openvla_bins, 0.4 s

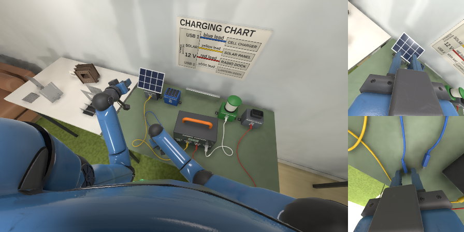R -92 196 839, 0 54 84, 85 -45 29, 28. L -259 -180 694, 10 -56 82, 94 -22 -26, 28. Base. Camera 829, 0 -54 -84

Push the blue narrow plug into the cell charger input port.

128 129 129 128 128 128 1 128 128 128 128 128 128 77 128 128 128
